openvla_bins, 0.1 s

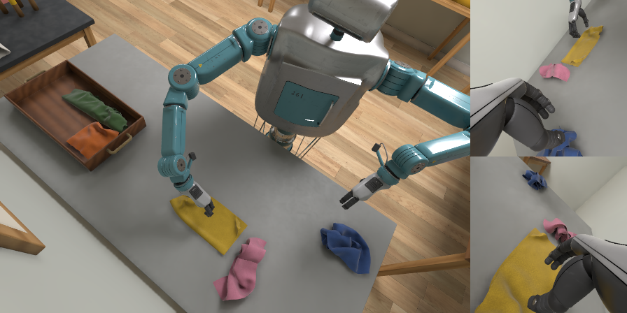R -126 174 937, -11 47 88, 76 61 -23, 60, tips 15 9 124, 21 84 125, 4 84 125. L 387 142 869, -11 47 87, 78 -50 37, 34, tips 15 -23 125, 21 -72 126, 4 -71 125. Base. Camera 1792, 12 -47 -87

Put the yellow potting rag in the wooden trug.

130 131 128 128 128 128 159 128 128 128 128 128 128 128 128 128 128 128 128 128 128 128 90 128 128 128 128 128 128 128 128 128 128 128 128
